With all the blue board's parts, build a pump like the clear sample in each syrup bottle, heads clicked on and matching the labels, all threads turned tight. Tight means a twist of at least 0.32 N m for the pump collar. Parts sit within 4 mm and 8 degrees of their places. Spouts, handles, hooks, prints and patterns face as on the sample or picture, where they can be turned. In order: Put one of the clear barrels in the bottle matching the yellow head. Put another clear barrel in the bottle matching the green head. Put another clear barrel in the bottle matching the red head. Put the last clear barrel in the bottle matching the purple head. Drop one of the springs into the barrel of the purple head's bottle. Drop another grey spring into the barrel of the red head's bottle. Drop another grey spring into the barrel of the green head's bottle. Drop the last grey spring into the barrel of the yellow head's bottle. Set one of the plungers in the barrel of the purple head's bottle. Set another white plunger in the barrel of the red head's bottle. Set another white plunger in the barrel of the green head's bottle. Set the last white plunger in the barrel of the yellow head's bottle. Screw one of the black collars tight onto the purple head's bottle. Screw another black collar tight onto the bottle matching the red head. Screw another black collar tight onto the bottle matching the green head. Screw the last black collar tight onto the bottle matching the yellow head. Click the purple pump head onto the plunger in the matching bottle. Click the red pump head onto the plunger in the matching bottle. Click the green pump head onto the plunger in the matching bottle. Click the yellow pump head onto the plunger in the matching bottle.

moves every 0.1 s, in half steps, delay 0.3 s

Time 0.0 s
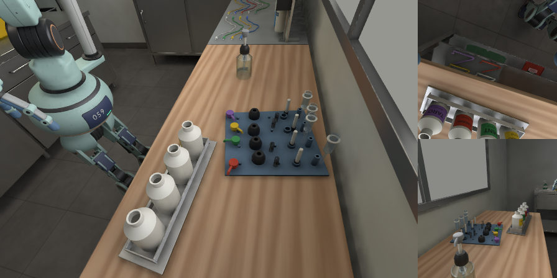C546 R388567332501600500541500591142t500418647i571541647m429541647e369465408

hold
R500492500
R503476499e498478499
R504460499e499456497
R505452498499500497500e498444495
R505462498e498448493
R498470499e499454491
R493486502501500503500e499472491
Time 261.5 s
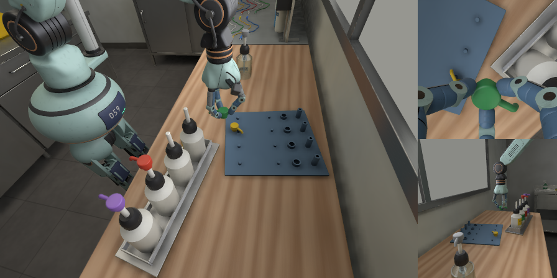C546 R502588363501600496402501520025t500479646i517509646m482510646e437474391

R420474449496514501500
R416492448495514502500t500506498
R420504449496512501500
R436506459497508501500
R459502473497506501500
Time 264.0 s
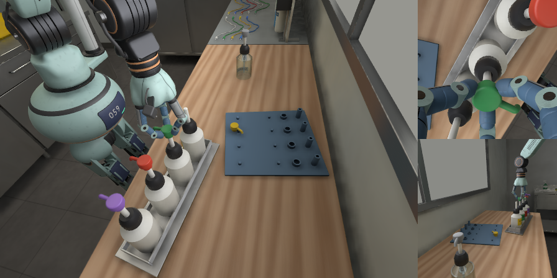C546 R469581339502600494407504537023t500480645i516509645m483510645e417462384

R503488499
R501484498
R500486500
hold
hold
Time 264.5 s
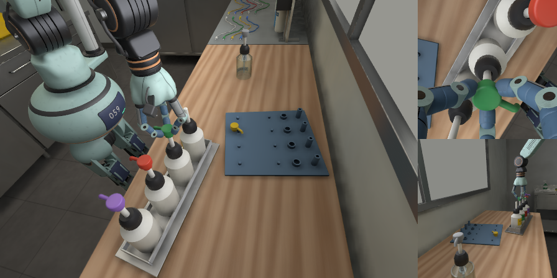C546 R469580339501600494407503537023t500480645i516509646m483510645e416462385

hold
R500502500
R500508500
R498514499
R498518499t500521489i472484481m528484481
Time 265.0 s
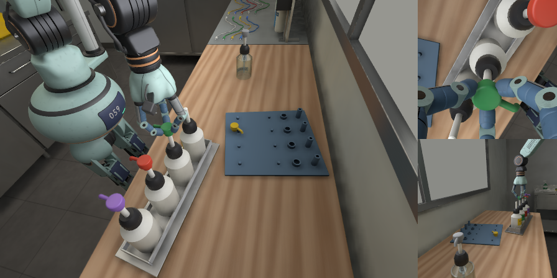C546 R469579339502600494407504537023t500480645i516509646m483510645e416461385

Rt500508497i490494495m511494495
Rt500499500i501500500m499500500
R500504500t500497500i502502500m497501500
R500500500t500495500i503502500m496502500
R501484503500498500500
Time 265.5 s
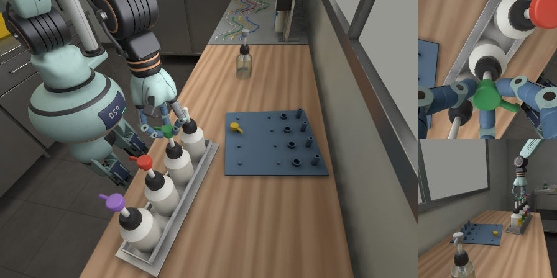C546 R469581339502600494407504537024t500480645i517509646m482510646e416462384

R506468506500496500500t500497500i505503500m496502500
R520462522501492503500t500498500i505503500
R537466540501486503500t500497501m497502501
R556484559502482501500
R565508569502478501500t500498501
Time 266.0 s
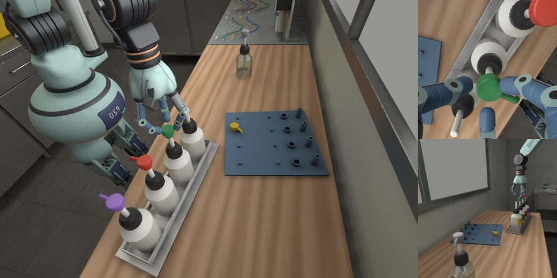C546 R471575341501600495406503534036t500474645i522513646m477513646e415460387

R566532572501476503500
R565548569502476501500
R562562566504476501500t500499500m499500500
R558568560504476501500
R554572559503476499500
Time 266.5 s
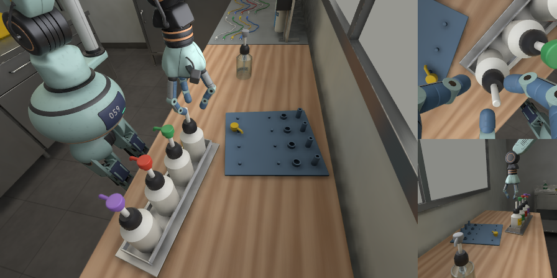C546 R486578357500600495401501516041t500472646i525514646m475514647e421462391

R552574558503476499500
R551574556503478499500
R551574554503478499500
R551574554502476501500
R547572552502478501500
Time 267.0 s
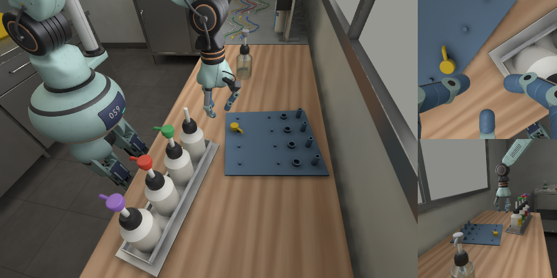C546 R501597374500600498400500493042t500471646i525514646m475514647e438474394

R537554540503484499500
R526536528503488499500
R512518515
R502506505
R500498500501500498500
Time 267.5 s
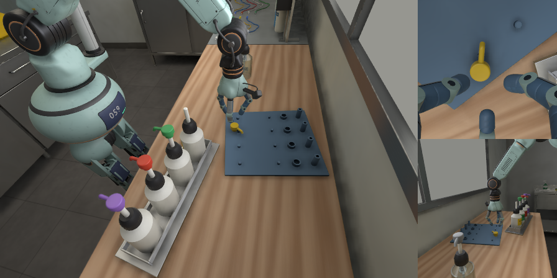C546 R513614387499600499403499475042t500471646i525514646m475514647e452490398

hold
R501502498
R501516498500504500500
R498530499500506500500
R498544499500508500500
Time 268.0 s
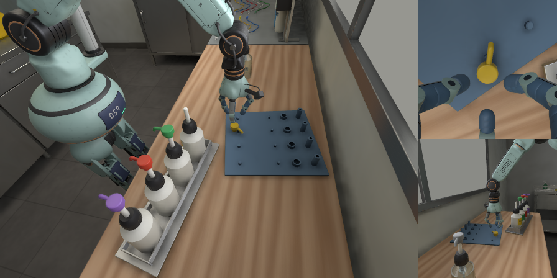C546 R514616388500600500404500473042t500471646i525514646m475514647e453492399

R500552500500510500500t500505500i497498500m505498500
R500544500
R500532500i497498500m505498500
R500516500t500505500i497498500m505497500
Ri497498500m504497500
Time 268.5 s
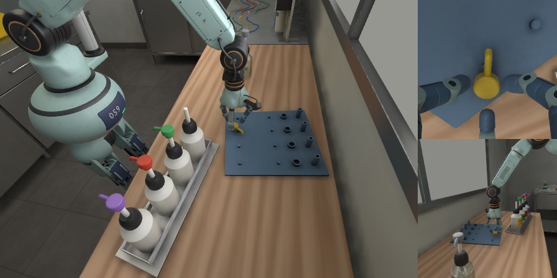C546 R514626388500600500402500480038t500473646i524513646m476514647e456498398

R500500500t500505500i497499501m504497500
Rt500505500i496499501m505497500
Rt500499500i496498500m500500499
Rt500511495i486492493m515491492
Rt500522487i473484481m528483480
Rt500525486i472484479m531482478
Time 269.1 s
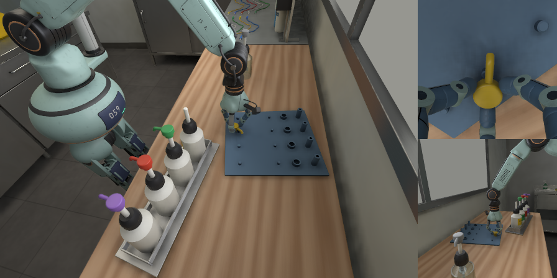C546 R514629388500600500402500480027t500479647i519511647m482511647e458500398

R500498500t500519490i478487485m524486484
R500484500500498500500t500515493i484490490m519489489
R498472499500490500500t500512495i487492493m515491492
R496466499500474500500t500509496i490493495m512492494
R495468496500456500500t500508497i491494496m510493495
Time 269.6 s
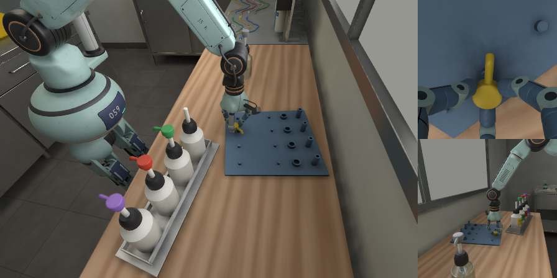C546 R514628388500600500402500480023t500480646i517510646m483510646e457500398

R492468493502446501500t500507498i492495497m509493496
R488470492502444501500i492496496m508494496
R489470490500444500500t500508497
R487470489500442500500
R486470491502442501500
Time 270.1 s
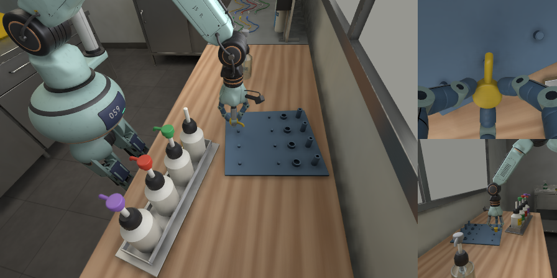C546 R513620387500600500412500452025t500479646i518510646m483510646e454494398

R486472491502442501500
R485472488500442500500
R485472488500444500500t500507497i493496497m508494496
R485472488502442501500
R485472488501442503500
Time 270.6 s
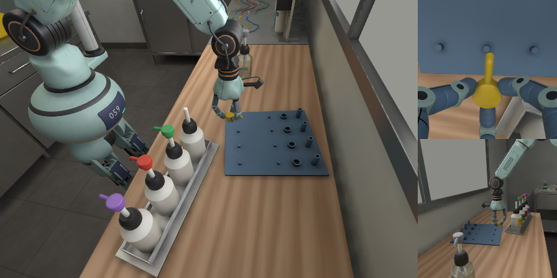C546 R509612384500600501450501413025t500479647i518510646m483510646e450487397

R485472488500442500500i494496497
R485472488500444500500m507494496
R483474488500444500500
R485474488502442501500
R485474488502444501500
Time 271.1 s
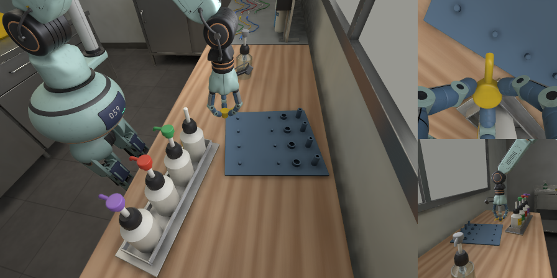C546 R505605381500600501502501400025t500479647i518510646m483510646e445481396

R483472488500444500500
R483472488500442500500
R483474488502442501500
R483474488502442501500
R484472486500442500500
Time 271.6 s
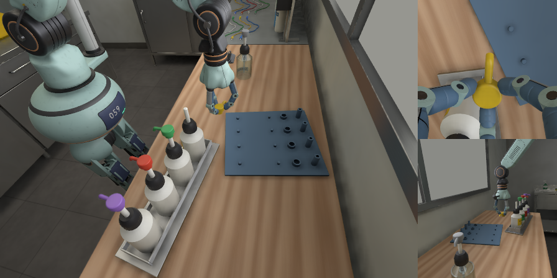C546 R501597378500600501553501415025t500479647i518510646m483510646e439475395

R483472488500442500500
R483474488502442501500
R483474488502442501500
R483474488500444500500
R483474488500444500500
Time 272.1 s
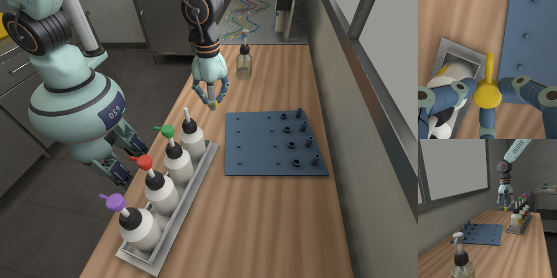C546 R495589374499600502592501460025t500479647i518510646m483510646e433470395

R483474488502442501500
R484474486502442501500
R484476486503444499500
R483474488501442498500
R483474488500444500500
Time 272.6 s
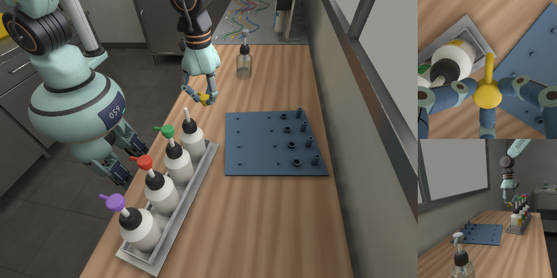C546 R491582371499600502600501508025t500479647i518510646m483510646e428466394

R485476488500448500500
R486482491502458501500
R493490495502476501500
Rt500506497i496496498m505494498
R500500500t500505498i497497499m504495499
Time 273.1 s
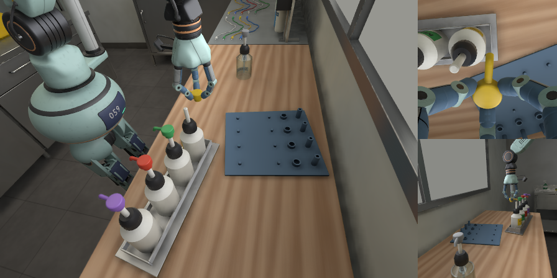C546 R486575367499600502580500561025t500479647i518510646m483510646e422462394

hold
R497500497498500499500t500508497i494495498m507494497
R485502488495502496500t500515493i485490492m516489490
R470504481493502495500t500522488i477485485m525484483
R465506477491502495500t500523488i475485484m526483482
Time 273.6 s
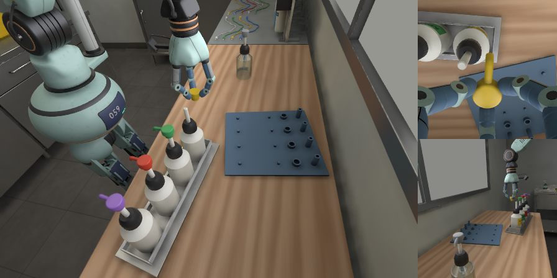C546 R486574367498600503575499566026t500479647i519510646m482510647e422462394

R468508476491502495500t500523488
R482514485495502496500
R495518496i476485484
R500520500
R500518500
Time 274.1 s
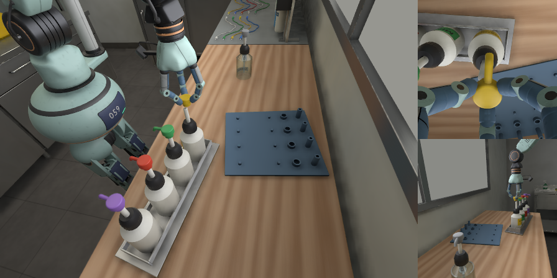C546 R479576362503600496576500565023t500480646i517509646m484509646e417459395

R500520500t500524487i474484483m527482481
R500522500t500527484i471482479m530480477
R499526502t500529482i469481476m533479474
R502524501t500530481i467480474m534478472
R500524500t500529483i466481474m536479471
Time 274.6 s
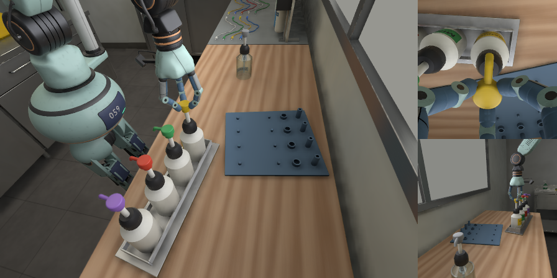C546 R478580361503600495577500564023t500480646i517509645m484509646e419460394

R500524500t500529483
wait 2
R500516500
R500508500
R500502500
R500494500
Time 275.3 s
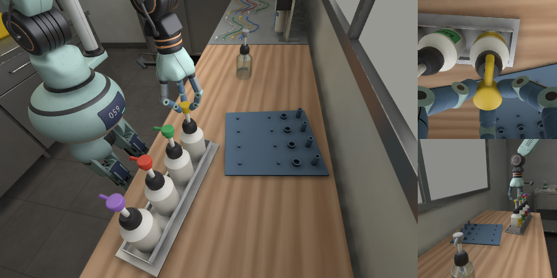C546 R478581362504600495577500564022t500481645i516510644m484510646e419460394

R500488500
R501484498t500527485i469482477m533481474
R501490498t500522489i475485484m527484481
R502494501t500523488i474485482m528483480
Rt500526486i470483479m531482477
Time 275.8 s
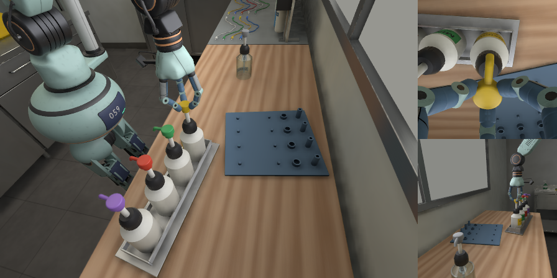C546 R478580362503600496577500564022t500481645i517510645m484510646e418460394

Rt500529483i467482475m534480473
R500496500t500530482i466481473m535479471
R500502500
R500508500
R500514500t500527484i468482476m533480474
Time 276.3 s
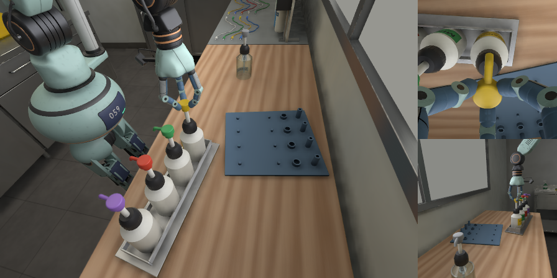C546 R478579362503600496577500564023t500480646i517509645m484510646e417460394

R498516499t500519490i477487486m523486485
Rt500507497i492495496m509495496
Rt500499500i501500500m499500500
R500504500t500497500i502501500m498501500
R500498500t500495500i504502500m496502500
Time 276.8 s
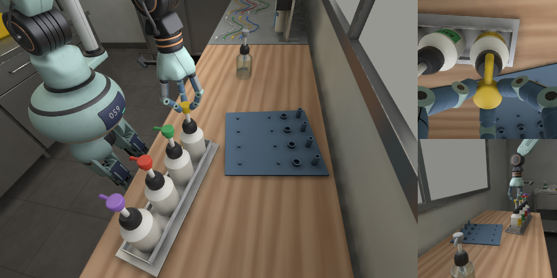C546 R478581361503600496577500564023t500480646i517510645m484510646e419460394

R497484503t500493500i506504501m493504500
R490466505t500493500i507505501m492504500
R472448514t500491501i508505501m491505500
R454438522
R446434528
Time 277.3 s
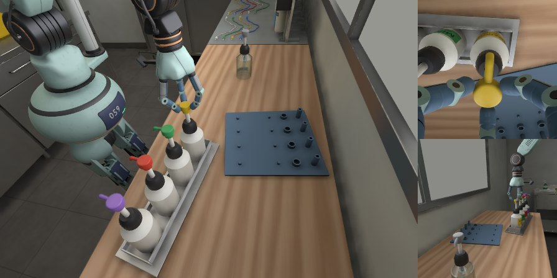C546 R478579362503600496577500564033t500475646i521512646m480512646e418460394

R444436527i502501500
R457448521
R472464514
R485482507
hold
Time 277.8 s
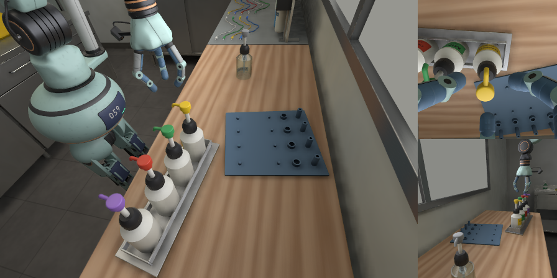C546 R467563367504600495577500564052t500466647i529517647m471517646e400451403

hold
hold
hold
hold
hold
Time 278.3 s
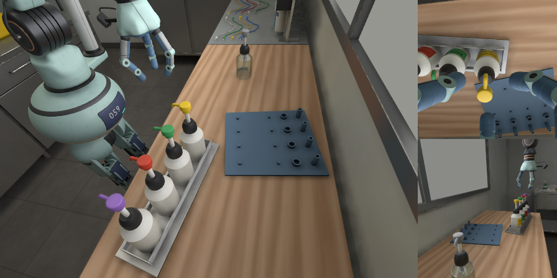C546 R463558369503600496577500564052t500466647i529517647m471517646e395449405

hold
hold
hold
hold
hold
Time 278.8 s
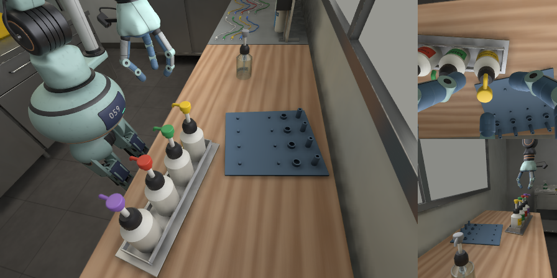C546 R463558369503600496577500564052t500466647i529517647m471517646e395449405

hold
hold
hold
hold
hold
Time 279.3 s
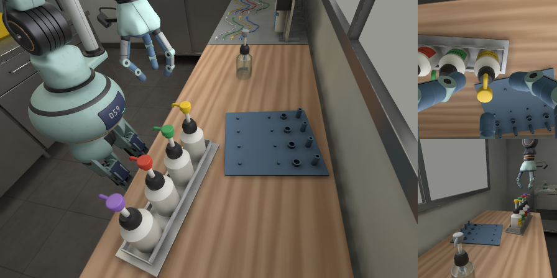C546 R463558369503600496577500564052t500466647i529517647m471517646e395449405

done
